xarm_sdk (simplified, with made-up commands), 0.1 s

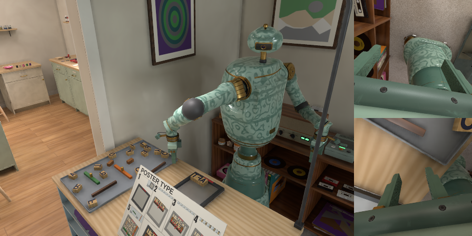R -142 -493 922, 2 1 -100, -72 69 0, 44. L 330 207 839, 0 0 -100, 0 -100 0, 110. Base. Camera 771 -1206 1711, -70 57 -42, 65 76 -4
right.set_servo_cartesian([-141.5, -492.9, 922.5, -179.8, 1.2, -133.6])
right.set_gripper_position(340)
left.set_servo_cartesian([330.5, 207.1, 839.1, 179.9, 0.1, 0.0])
left.set_gripper_position(850)
base.move(0.0, 0.0, 0.0)

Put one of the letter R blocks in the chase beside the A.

right.set_servo_cartesian([-203.5, -495.6, 922.2, -179.8, 0.6, -121.3])
left.set_servo_cartesian([330.6, 207.3, 839.0, 180.0, 0.0, 0.0])
